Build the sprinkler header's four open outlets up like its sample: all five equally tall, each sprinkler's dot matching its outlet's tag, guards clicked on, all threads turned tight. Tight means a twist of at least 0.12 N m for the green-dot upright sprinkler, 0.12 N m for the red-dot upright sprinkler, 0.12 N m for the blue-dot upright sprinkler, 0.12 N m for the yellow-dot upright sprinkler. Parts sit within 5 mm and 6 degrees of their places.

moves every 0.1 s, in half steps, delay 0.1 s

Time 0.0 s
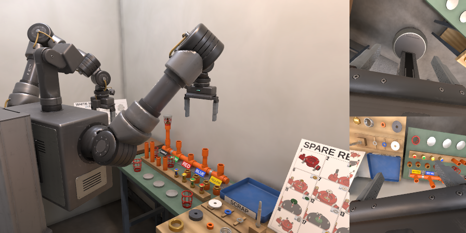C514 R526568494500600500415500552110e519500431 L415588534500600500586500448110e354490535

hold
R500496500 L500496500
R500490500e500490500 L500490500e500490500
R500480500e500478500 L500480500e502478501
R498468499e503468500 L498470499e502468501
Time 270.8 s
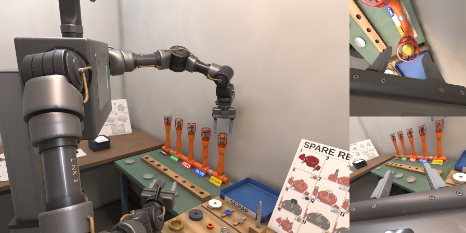C514 R492624464517500598598500483066e457596342 L561604554500600500600500497066e503511559

hold
hold
hold
hold
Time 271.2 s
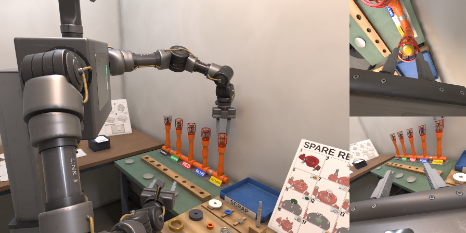C514 R492624464517500598598500483066e457596342 L561604554500600500600500497038e503511559

hold
L500504500
L500510500
L500516500
L500518500
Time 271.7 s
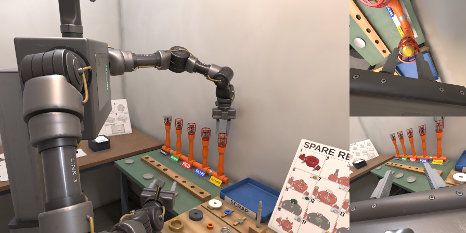C514 R492624464517500598598500483066e457596342 L561605554500600500600500497038e503512559

L500522500
L500530500
L502536501
L502538501
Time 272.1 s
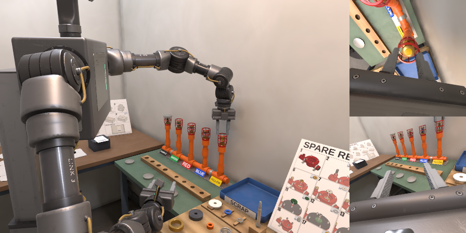C514 R491624464517499598598500483066e457596342 L560605554501600501600499497038e503513558

L502540501
L502538501
L502532501
L502524504
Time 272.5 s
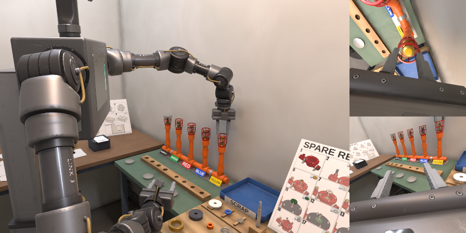C514 R491624464517499598598500483066e457596342 L560605553501600501600499497038e503513557

L502512504
L502498501
L502492501
L500488500500500500530
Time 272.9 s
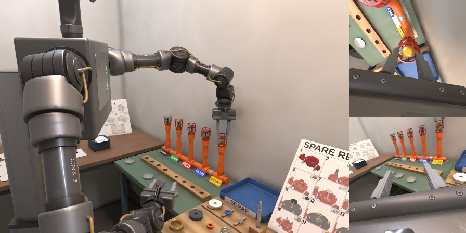C514 R492624465517500598598500483066e457596342 L561605554500600500600500497038e503513558

L498490499
L498494499
hold
hold
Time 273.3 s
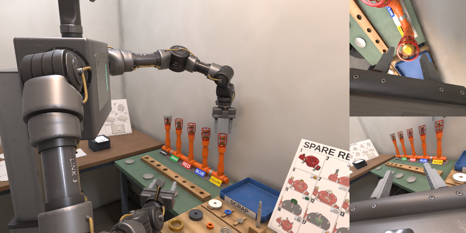C514 R492624464517499598598500483066e457596342 L561603554500600500600500497064e503511558

hold
L498502499
L498510499
L500522500
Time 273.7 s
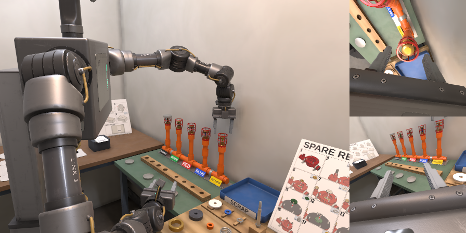C514 R492624464517500598598500483066e457596342 L561604554500600500600500497068e503511558

L500536500
L500544500
L500538500
L500524500
